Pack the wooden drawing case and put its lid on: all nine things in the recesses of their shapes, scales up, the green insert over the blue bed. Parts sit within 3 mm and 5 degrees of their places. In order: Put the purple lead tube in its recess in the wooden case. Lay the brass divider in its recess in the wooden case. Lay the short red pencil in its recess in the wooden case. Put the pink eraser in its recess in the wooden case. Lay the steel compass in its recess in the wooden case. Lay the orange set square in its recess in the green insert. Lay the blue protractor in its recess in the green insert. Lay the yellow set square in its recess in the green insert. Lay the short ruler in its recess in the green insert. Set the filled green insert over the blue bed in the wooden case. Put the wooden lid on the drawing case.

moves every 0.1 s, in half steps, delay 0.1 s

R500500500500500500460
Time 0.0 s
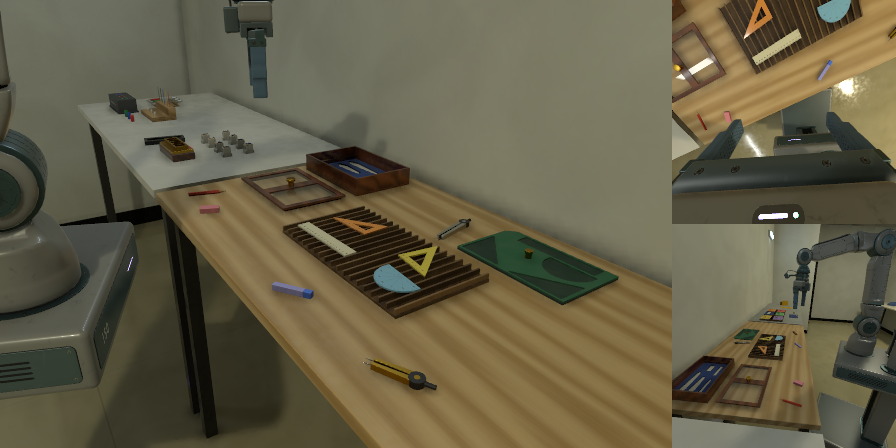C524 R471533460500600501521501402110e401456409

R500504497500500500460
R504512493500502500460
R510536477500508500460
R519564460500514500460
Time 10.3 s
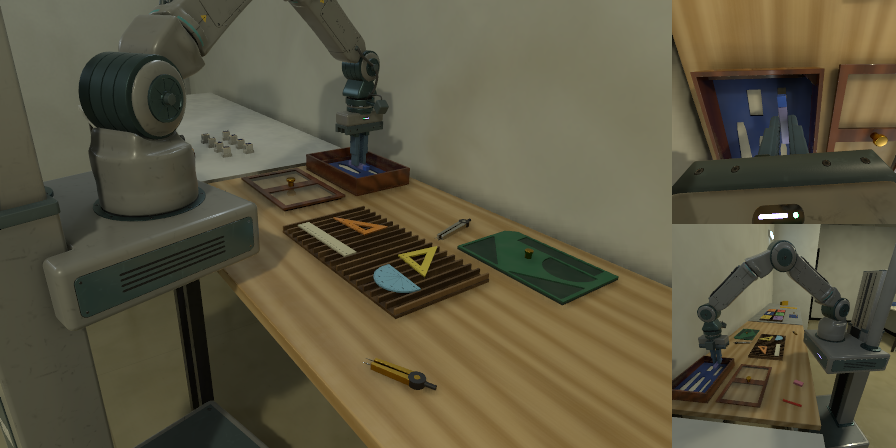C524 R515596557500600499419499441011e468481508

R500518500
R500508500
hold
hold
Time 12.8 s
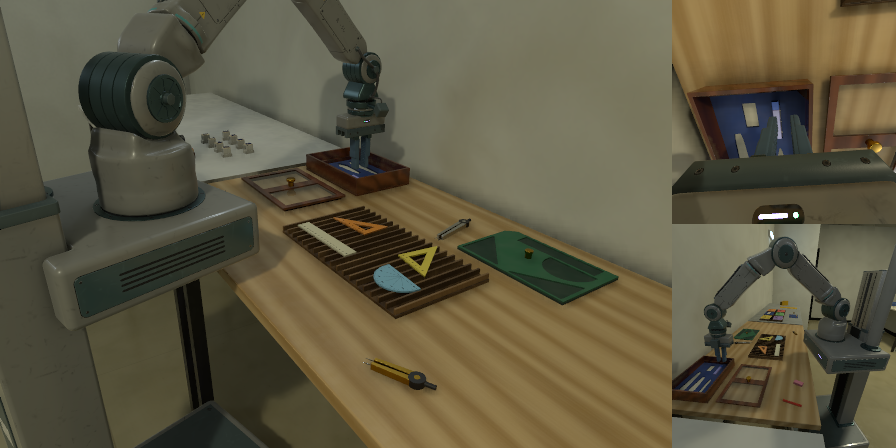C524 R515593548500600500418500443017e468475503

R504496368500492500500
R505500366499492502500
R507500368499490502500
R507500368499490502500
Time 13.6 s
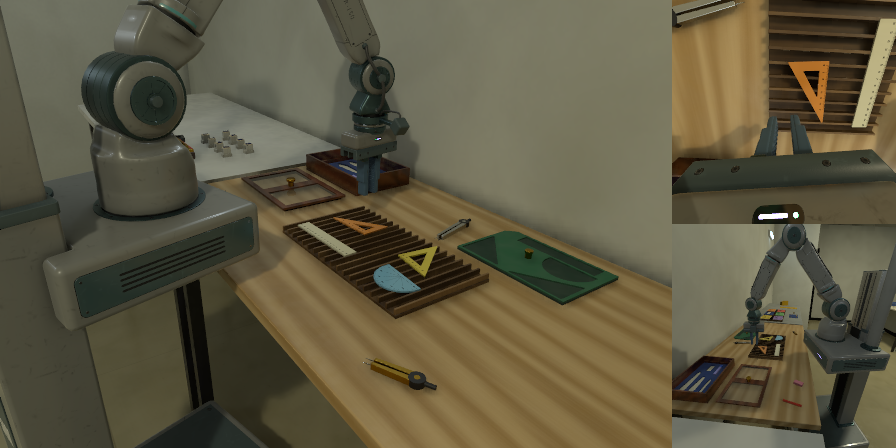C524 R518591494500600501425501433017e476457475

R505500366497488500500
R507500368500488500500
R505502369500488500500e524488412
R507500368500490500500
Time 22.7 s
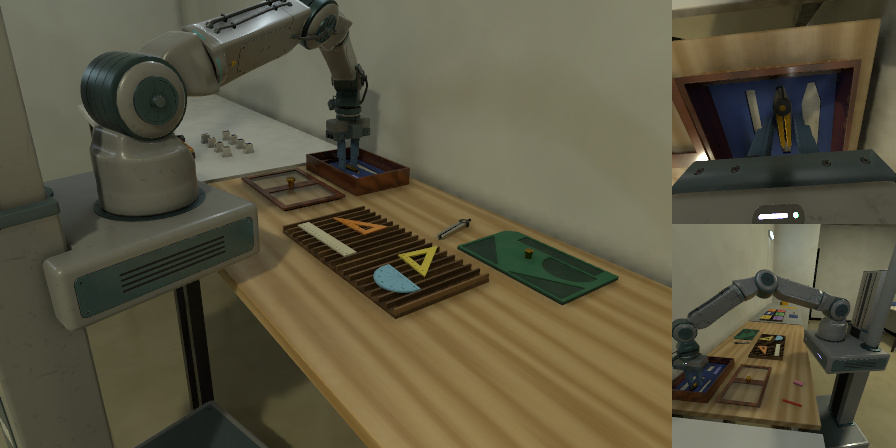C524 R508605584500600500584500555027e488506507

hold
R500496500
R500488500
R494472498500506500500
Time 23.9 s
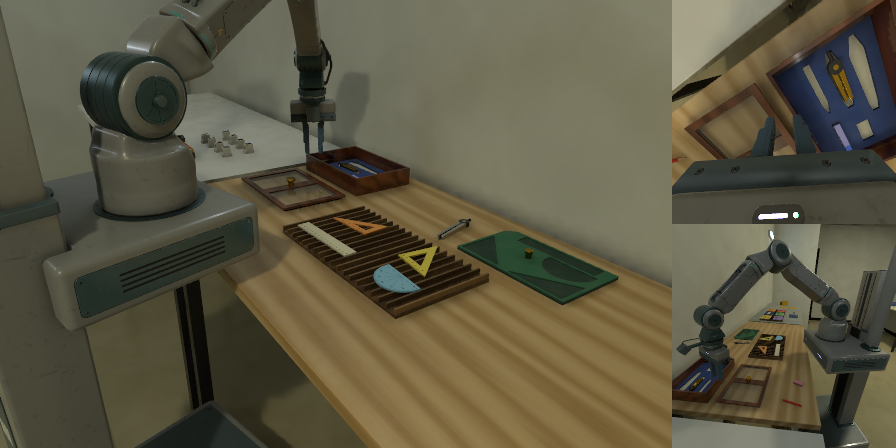C524 R483591570501600500600499505023e478480500

R401500446500566500500
R401500446502568501500
R401500446502568501500
R400500447500568500500
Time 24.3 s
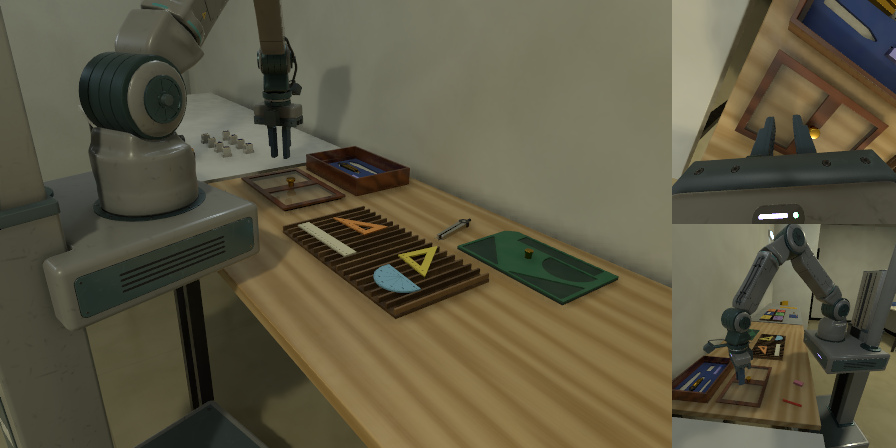C524 R463591559500600501591500459023e464468499

R400500447499566502500
R399500446500564500500
R398500443500560500500
R397508444500556500500
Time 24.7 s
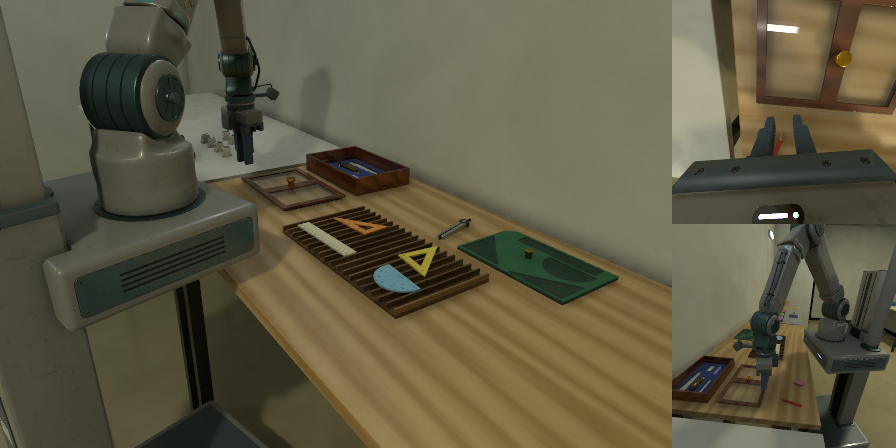C524 R442591548501600500564500423023e447461498

R400520447500550500500
R421532457500540500500
R450540472500526500500
R479538487499514502500
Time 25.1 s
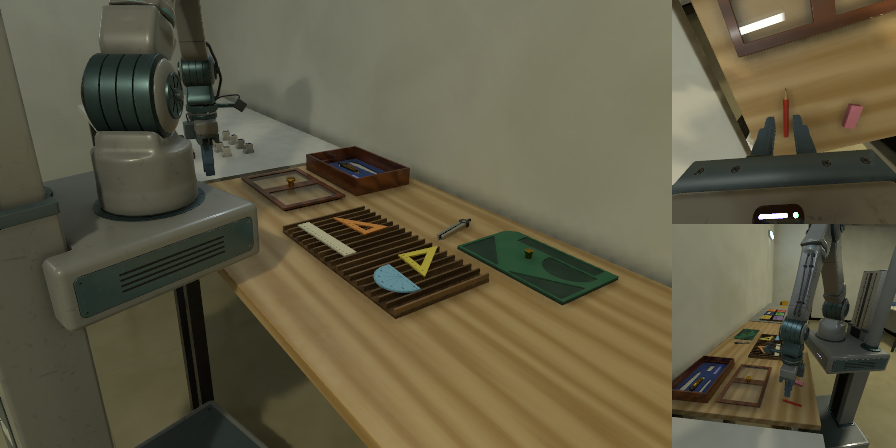C524 R424596538501600500536500407023e431458497

R493528496500506503500
R497514500
R500504500500500500500
hold
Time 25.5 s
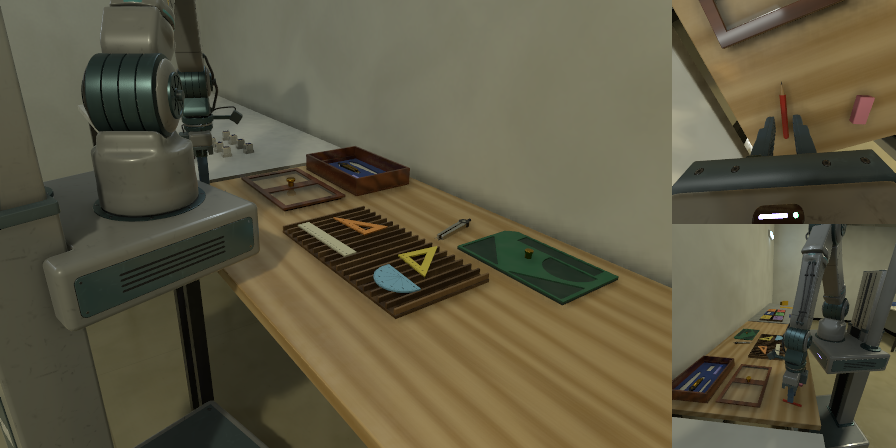C524 R423601537500600500532500405023e429461501

hold
hold
R498510499500500500497
R497520497500502500500
R498526499
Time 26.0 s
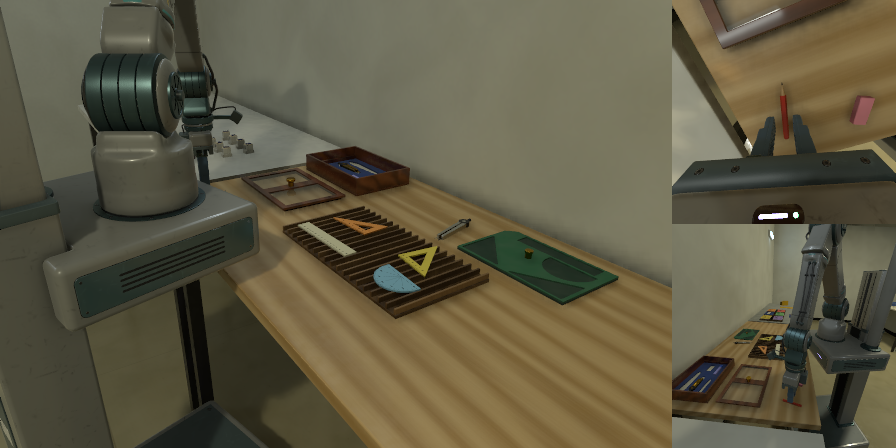C524 R423601537500600500532500405023e428462501

R500522500
R500516500
R498512499
hold
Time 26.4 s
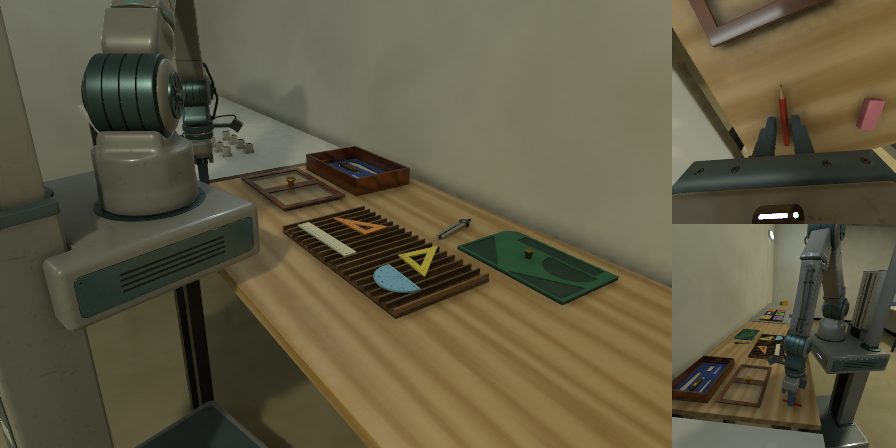C524 R422605537500600500531500405020e428465504

R500502500
hold
hold
R501500498500500500488
hold
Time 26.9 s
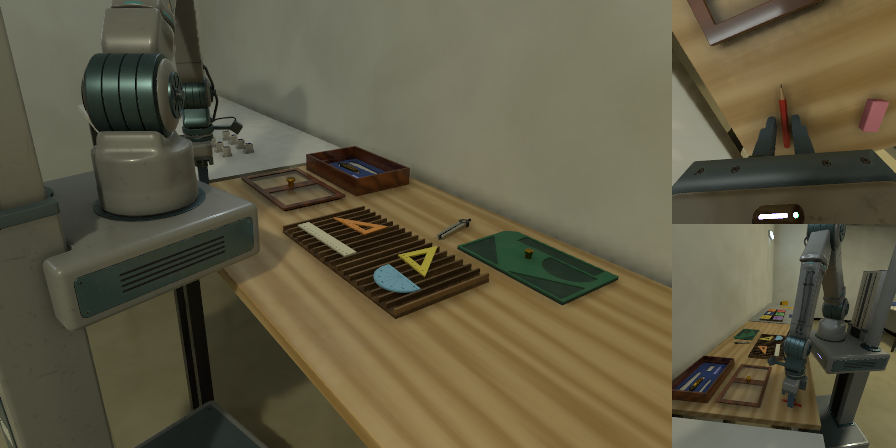C524 R422607537500600500531500405020e427466505

hold
hold
R500496500500500500497
R500488500500500500505
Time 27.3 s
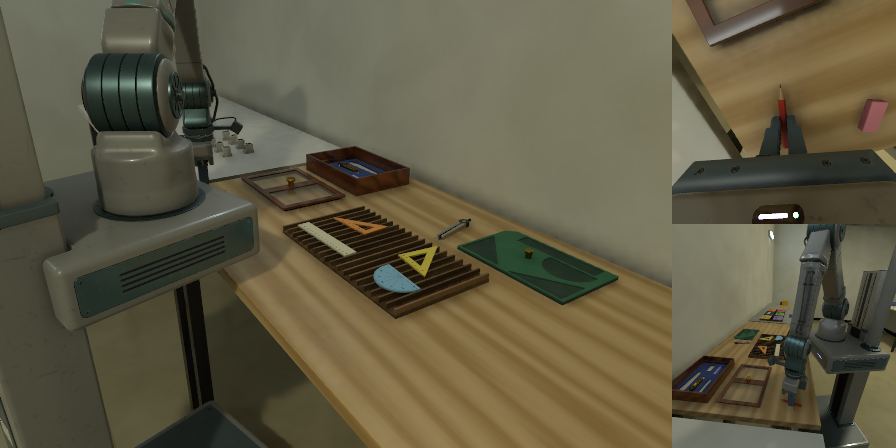C524 R422607537500600500531500405008e427466505

R502470501500504500500
R509448505500510500500
R531434516500520500500
R562432533500530500500
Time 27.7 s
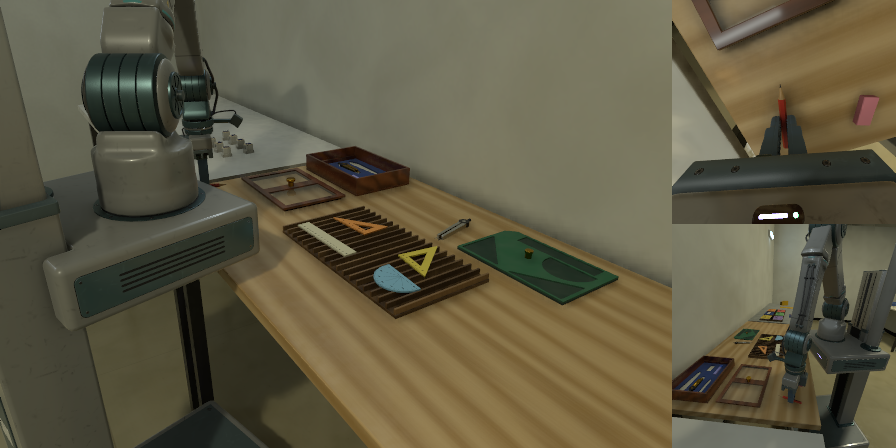C524 R423601537500600500528500404008e428462501

R588448548500540500500e550486483
R603472558500546500500
R609492561500550500500
R609500561500554500500
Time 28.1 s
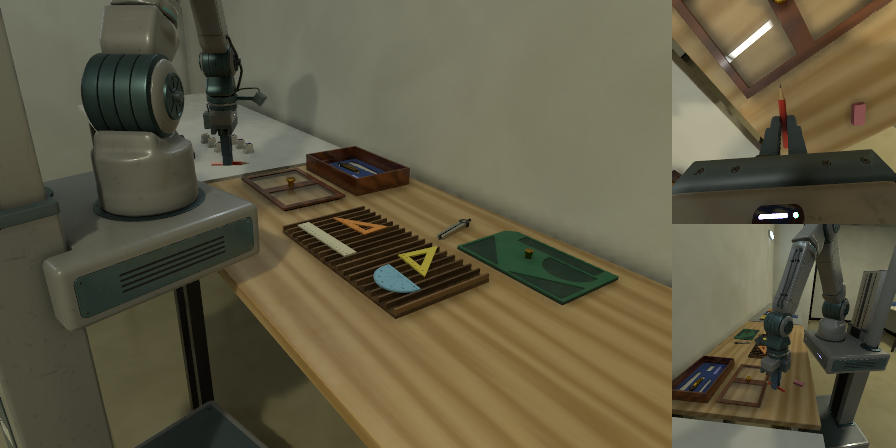C524 R439590546500600500503500400008e437458497

R607500559501556498500
R607500559501556498500
R607500559501556498500
R609500561500554500500
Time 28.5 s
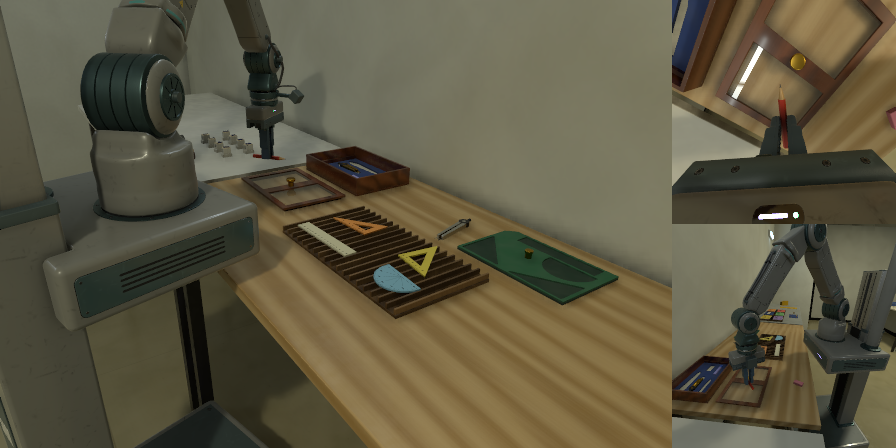C524 R461590558500600500465500406008e445465503

R609500561500552500500
R609502561501550498500
R606512558501546498500
R599530554501540498500
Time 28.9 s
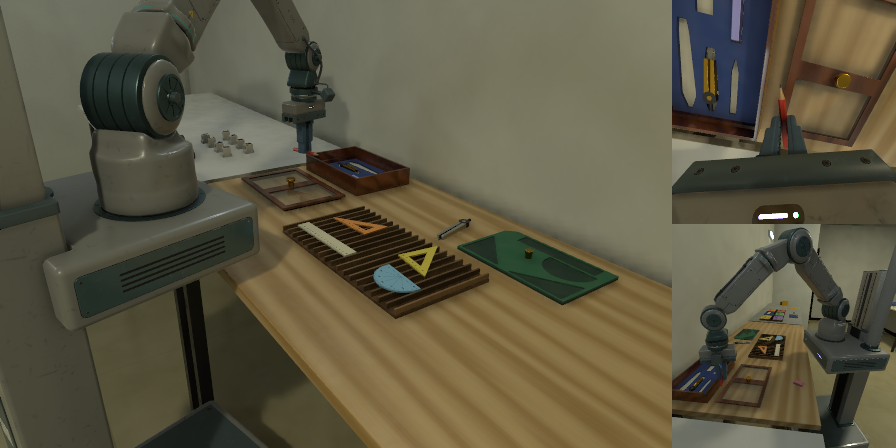C524 R483591571500600499433499426008e453476510

R577546543501532498500
R546550524501522498500
R515542510
R503528503501504498500
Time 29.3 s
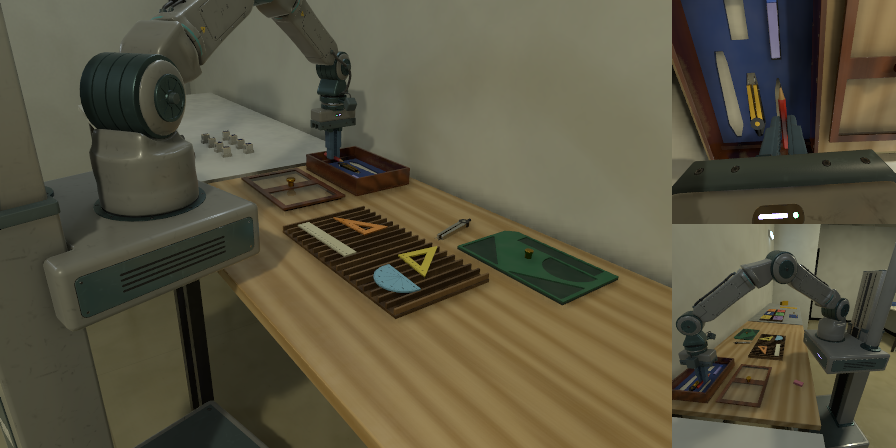C524 R499599580500600499417499444008e460491517

R502514501
R500504500500500500500
hold
hold
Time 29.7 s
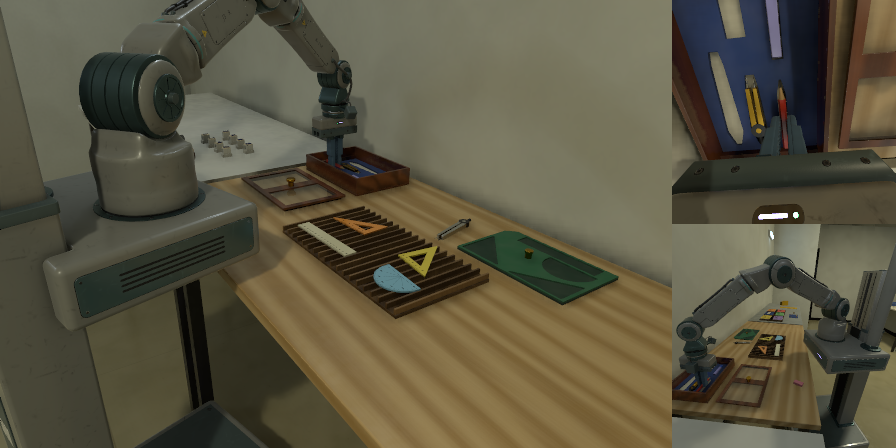C524 R499602580500600500416500445008e461494518

R501508498
R503514497
R503514497
R500510500
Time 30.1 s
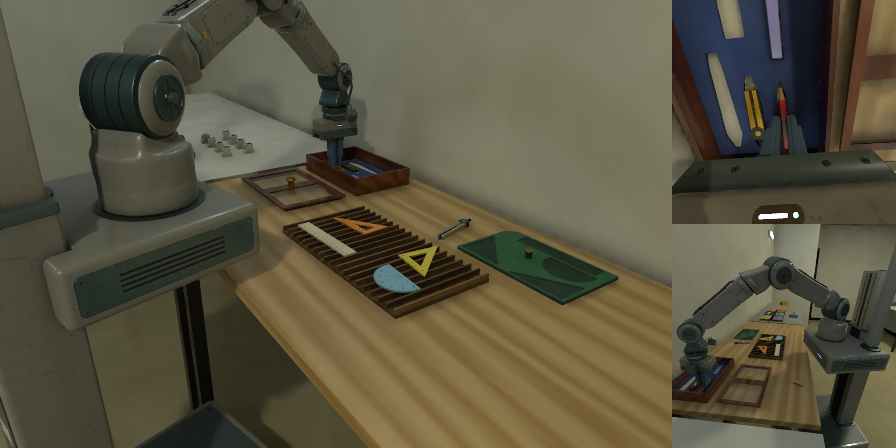C524 R500604580500600500416500445008e461495518

hold
hold
hold
hold
R501500498500500500510
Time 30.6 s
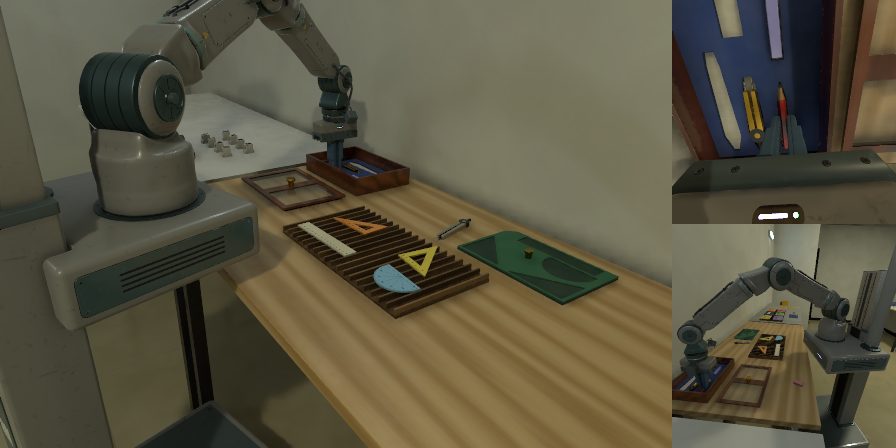C524 R499605580500600500416500445008e461496518

hold
R501496498
R500488500
R495470496500498500500
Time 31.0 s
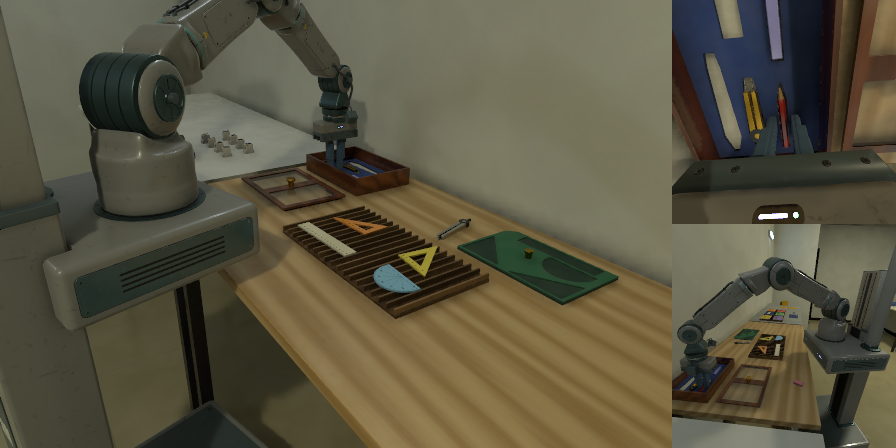C524 R500605580500600500416500445018e461496518

R488448489500492500492
R470438468500482500500
R441444440500472500500e476404455
R418462418500464500500e470400447
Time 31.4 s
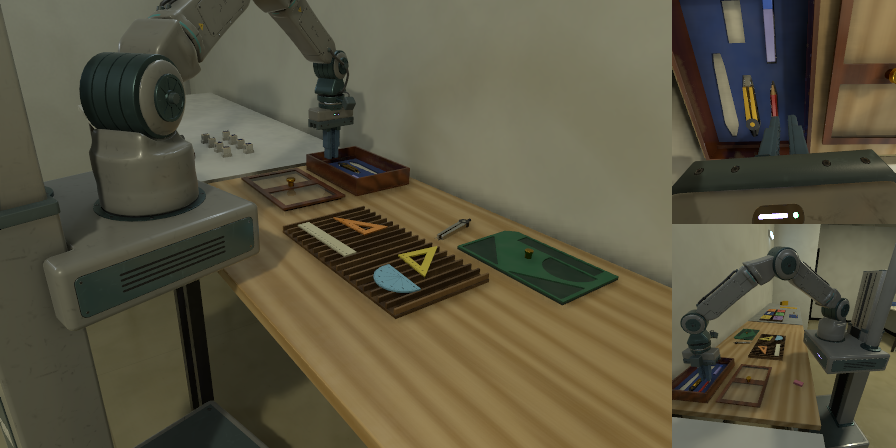C524 R497596577500600500420500440010e459487515

R410482408499458502500e467412447
R409496407499454502500
R409502407499452502500
R410500405500450500500
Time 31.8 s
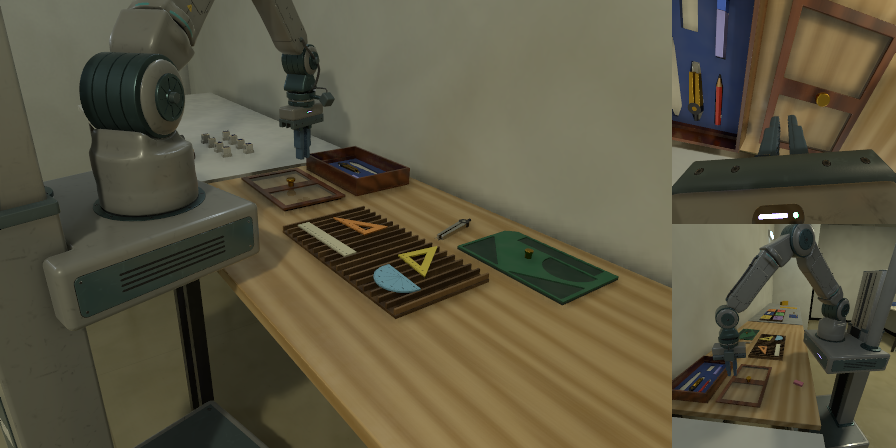C524 R480591560500600500440500420010e452469504

R407502406499448502500
R409500407499448502500
R409502407499450502500
R409500407500452500500
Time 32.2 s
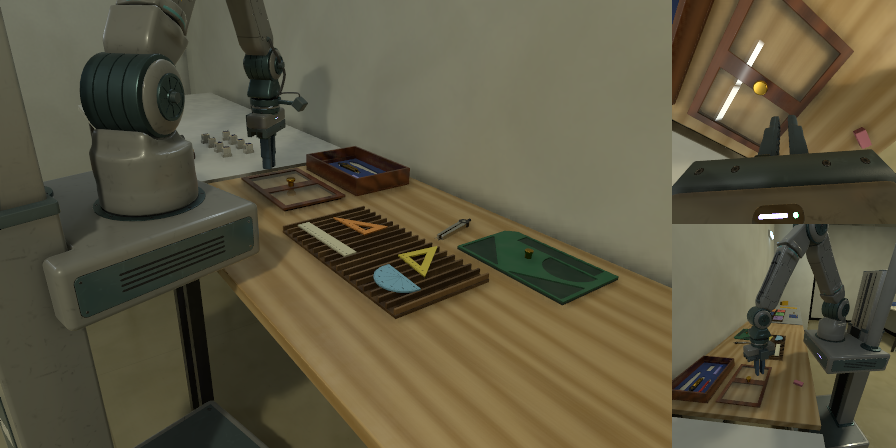C524 R459591538500600501476501403010e446458495

R409500407498454499500
R410506408497458500500
R410516411499464502500
R429526427499472502500
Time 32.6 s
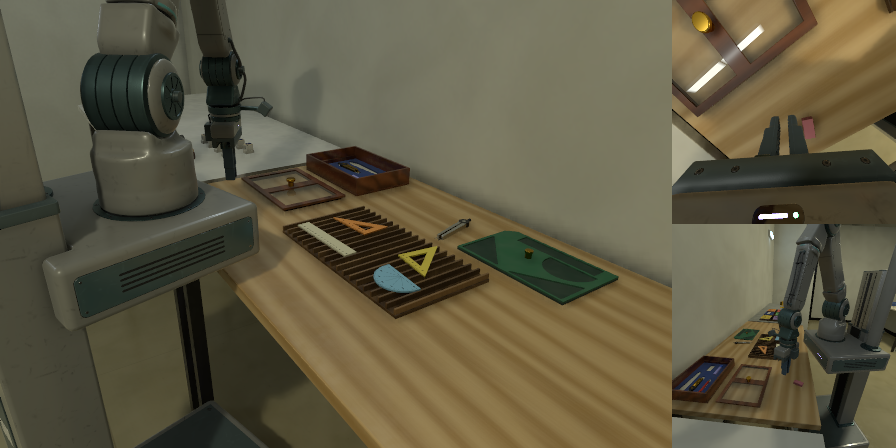C524 R440592519500600500507500400010e438451488

R453536451499482502500
R477536477499490502500
R492528493
R498514499
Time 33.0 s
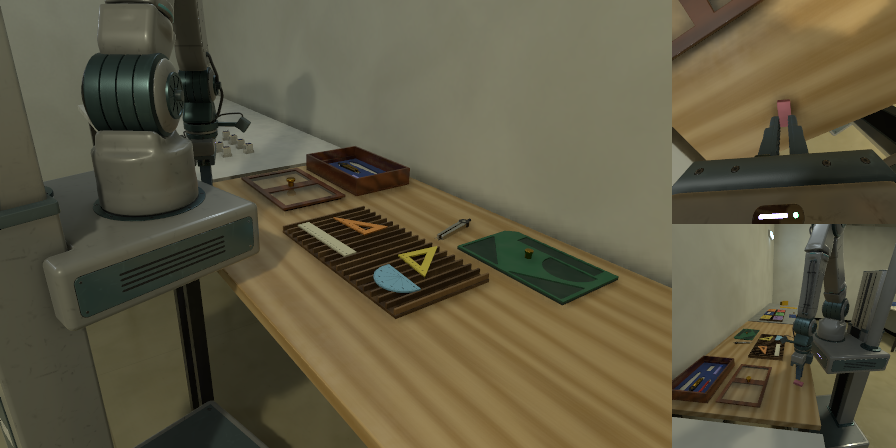C524 R432599510500600500519500402010e432453491

hold
hold
hold
R500502500500500500521
R500506500
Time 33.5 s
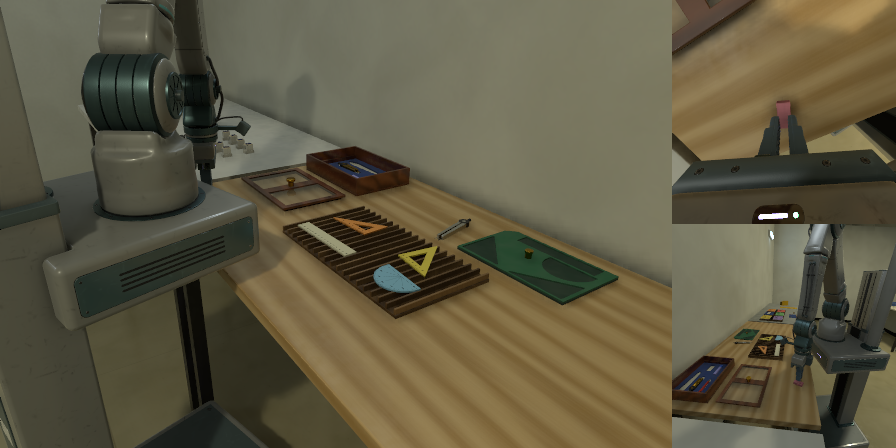C524 R432600510500600500519500402010e432454493

R501512498500502500500
R501516498
R501520498500502500500
R500520500
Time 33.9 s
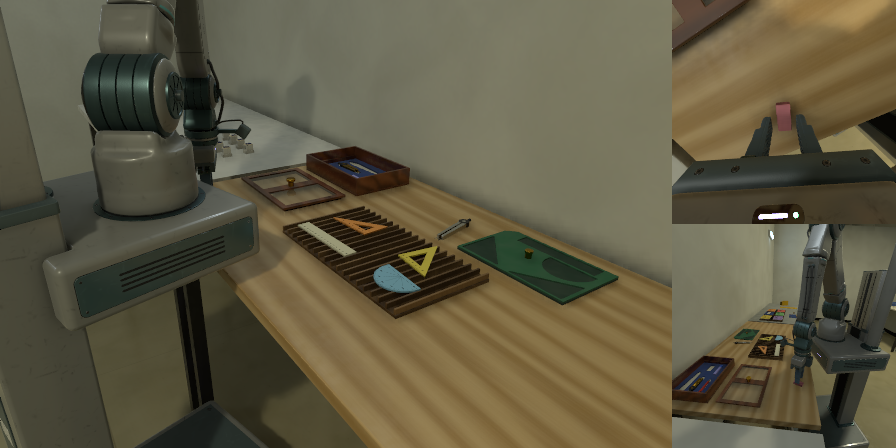C524 R432602510500600500518500402031e432456495

R500516500
R500512500
R500508500
hold
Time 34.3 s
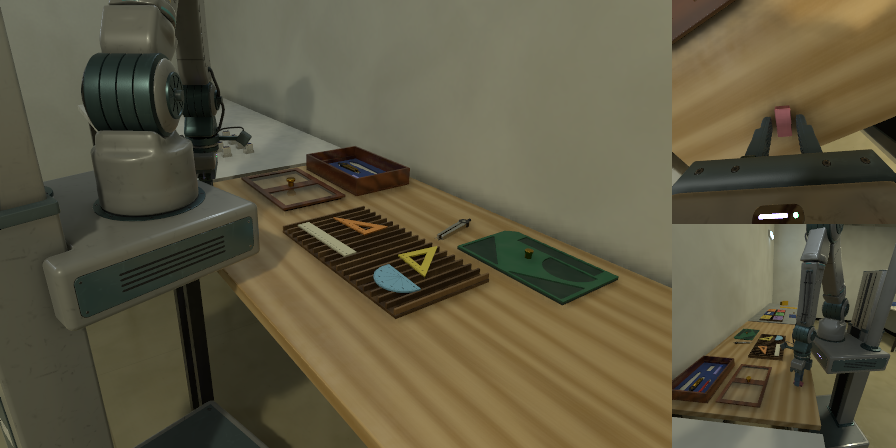C524 R432605510500600500518500402031e432459498

hold
hold
R500498500500500500485
hold
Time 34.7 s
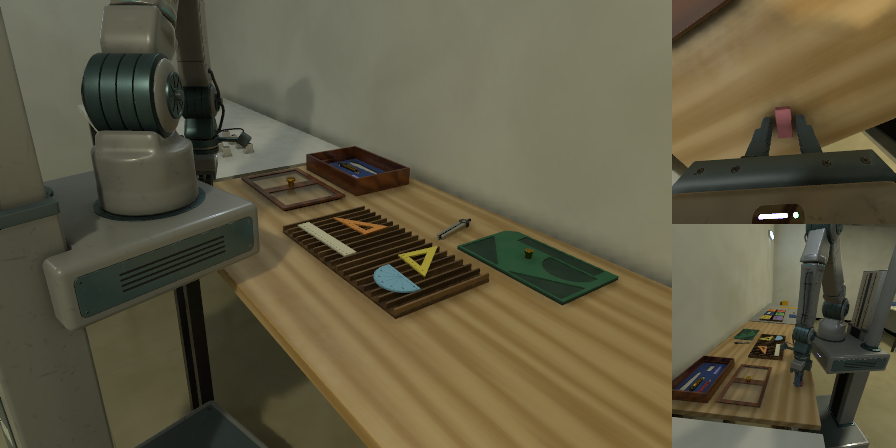C524 R432606510500600500518500402029e432459499

R500500500
hold
R500496500500500500496
R500488500
R504470501500504500500
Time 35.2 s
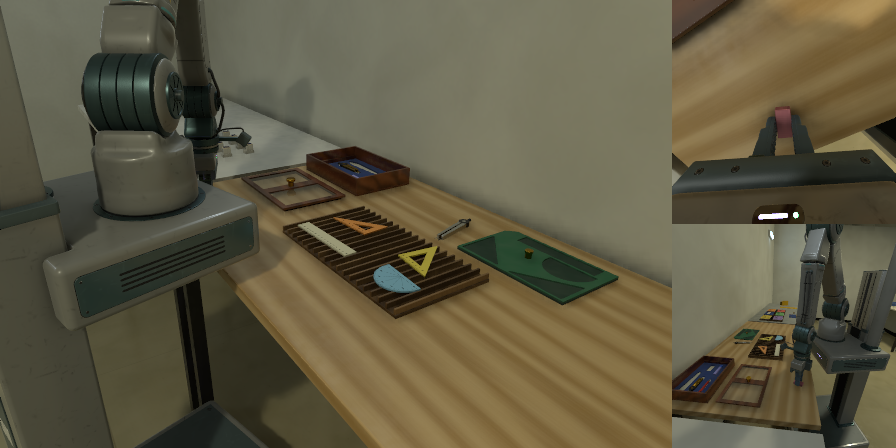C524 R432606510500600500518500402019e432459498

R512446505500508500500
R534434516500516500500
R567436532500524500500
R597454550500530500500e559482466
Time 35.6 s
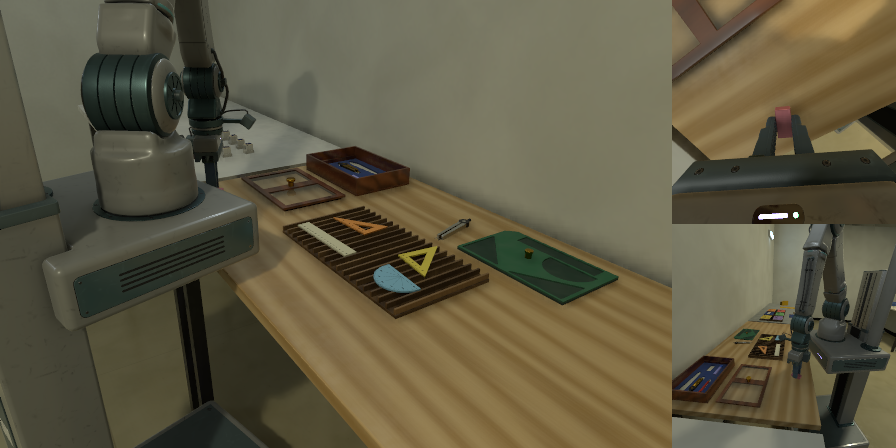C524 R436595512500600500510500401019e434452489

R612476558500534500500e562504493
R615492560498538499500e558518513
R616498562498542499500
R616500562501544498500
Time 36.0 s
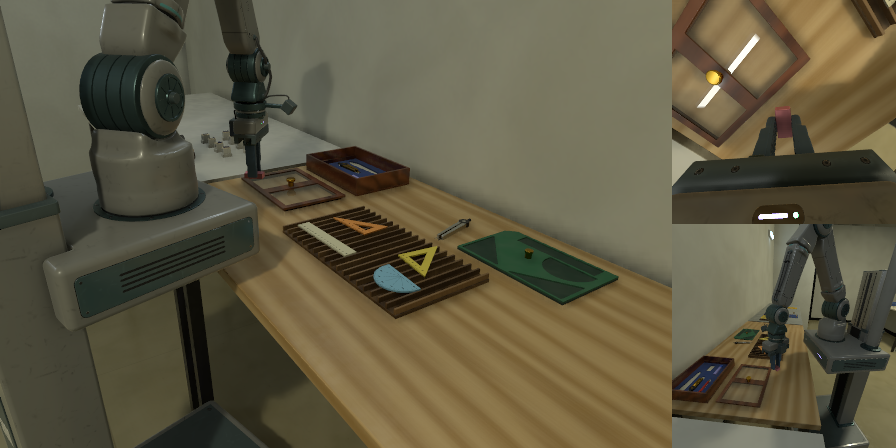C524 R458590524500600499485499401019e446451486

R616500559501544498500
R616500559501544498500
R615498560501546498500
R615500560501544498500
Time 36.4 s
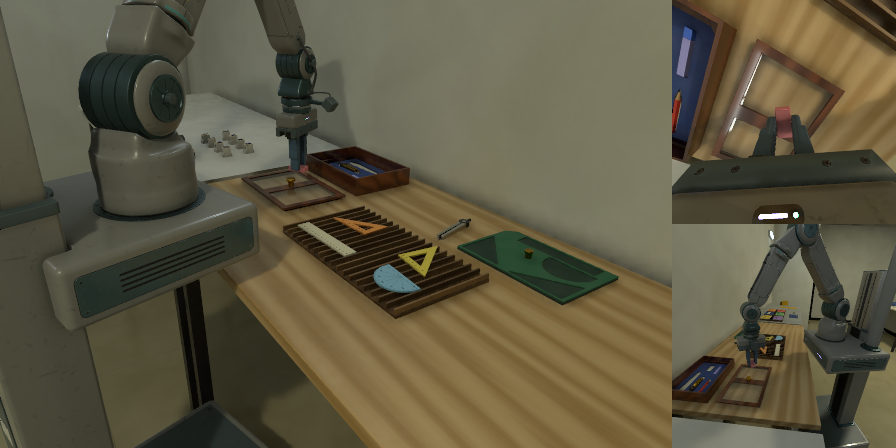C524 R482590537500600500455500410019e456458492

R616500562501544498500
R616500562500542500500
R616500562500538500500
R612510558501534498500
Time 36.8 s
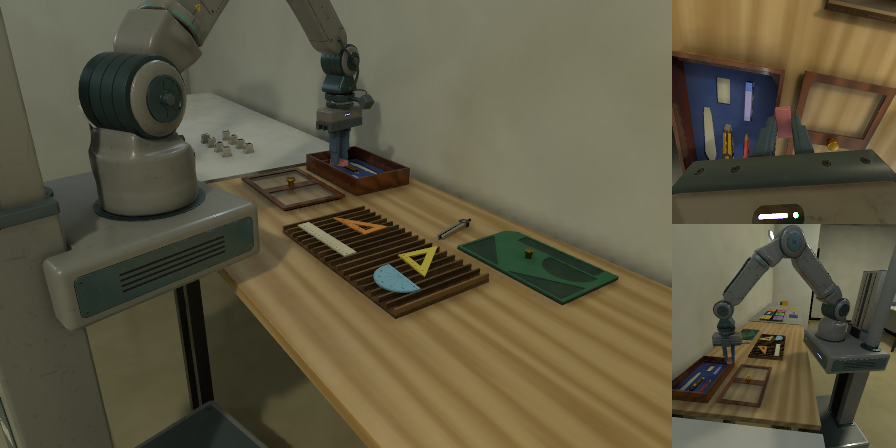C524 R506590549499600499430499428019e465468499

R606530555501530498500
R582544543501524498500
R550552525501516498500
R518542510501508498500
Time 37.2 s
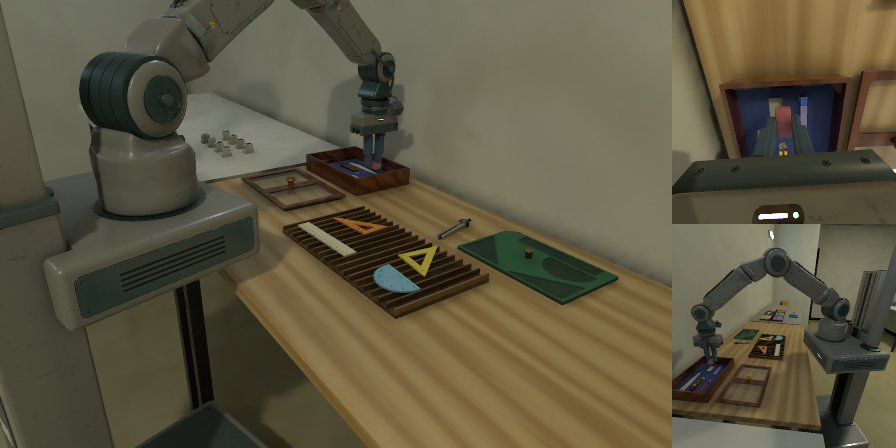C524 R525597559499600499418499443019e475485506

R502528504
R499514502
R500506500
hold
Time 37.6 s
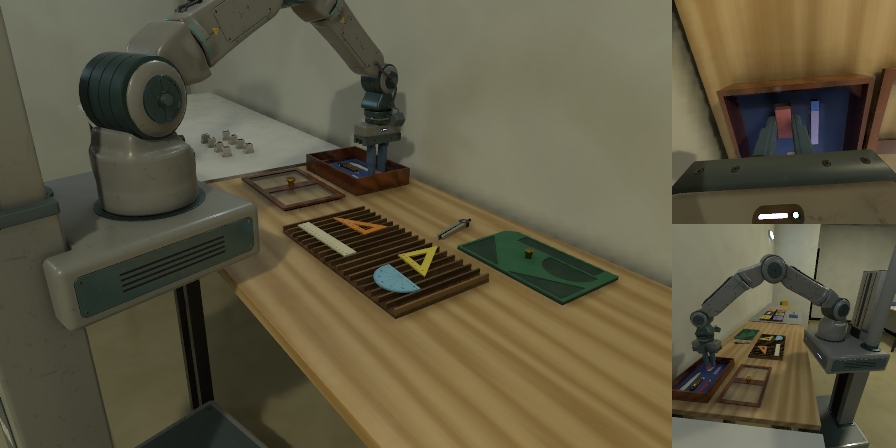C524 R526602560500600500416500445019e477491508

hold
hold
R500506500
R502514501
R502516501
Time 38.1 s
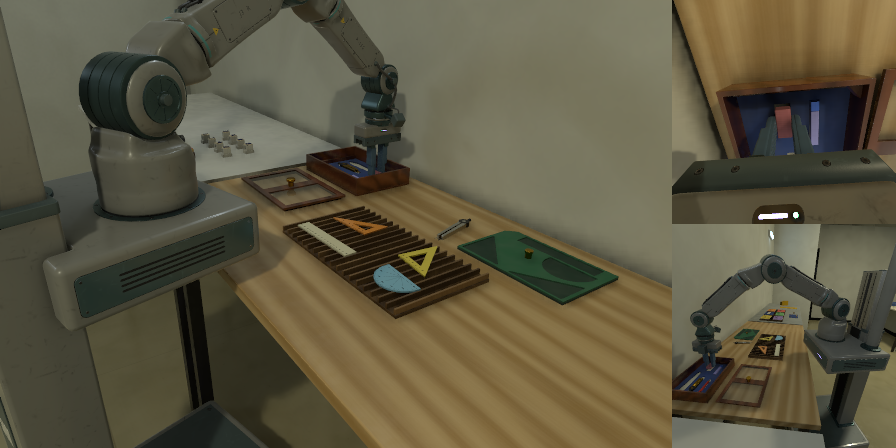C524 R526602560500600500416500445019e477491508

R500512500
R500506500
R500502500
hold
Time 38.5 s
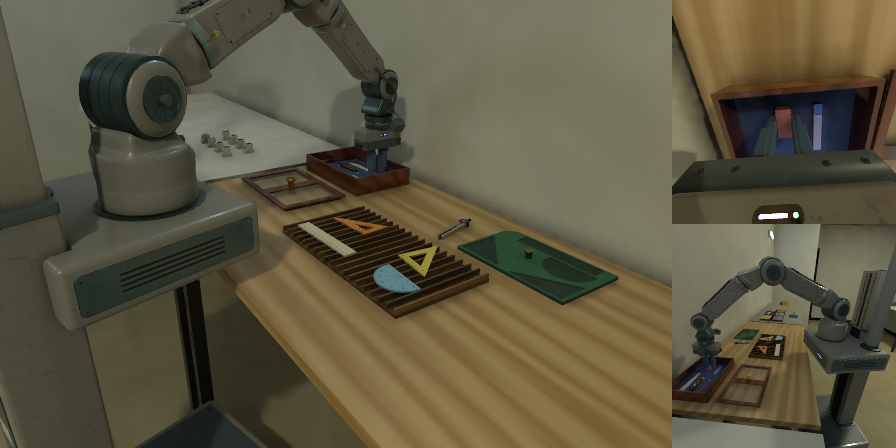C524 R526605560500600500416500445019e477493509

hold
R500500500500500500510
R500500500500500500506
hold
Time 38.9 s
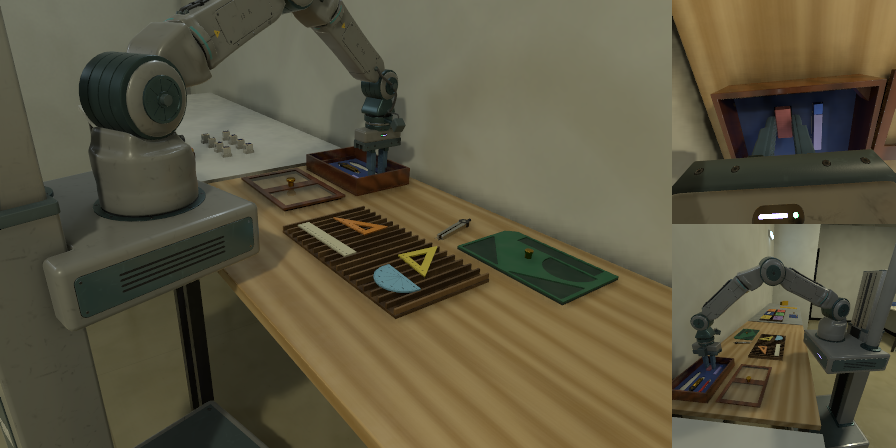C524 R526605560500600500416500445020e477493509

hold
R500496500
R500488500
R502470494500506500500e501478487
R508448485500512500500
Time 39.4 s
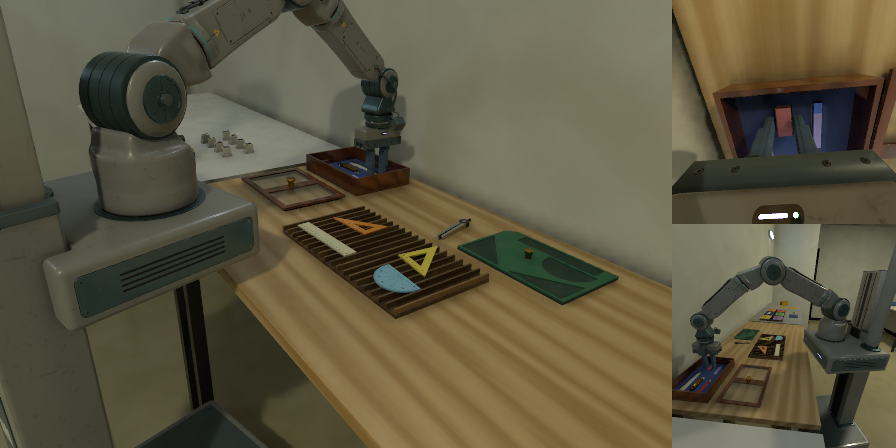C524 R526604560500600500416500445025e477492509

R519436460500524500500
R536442428500538500500
R549462402500548500500
R556482390500554500500
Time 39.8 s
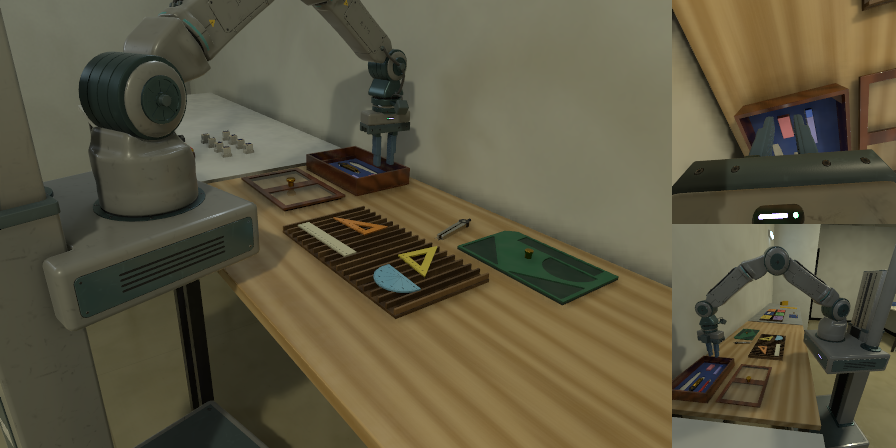C524 R531592550500600500407500463025e477483503

R555496389500558500500
R556500390500562500500
R555500391500562500500
R555500391500562500500
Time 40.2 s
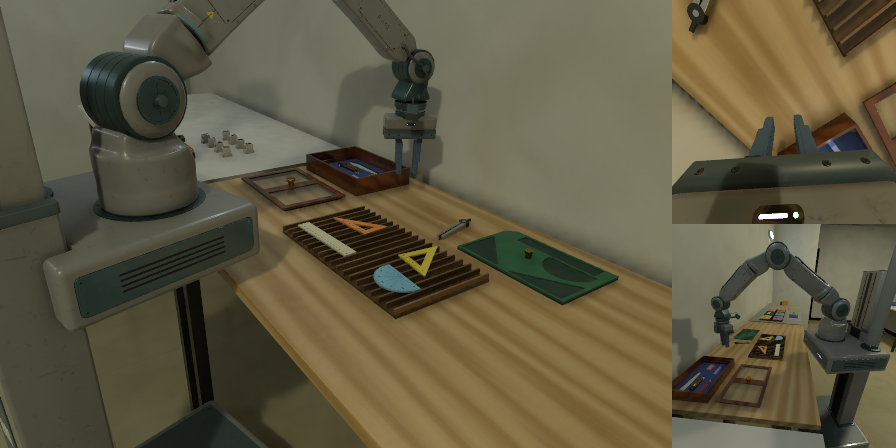C524 R543591527500600500400500504025e481477496

R556500390500562500500
R556500387500560500500
R556506390500554500500
R554516393498548499500
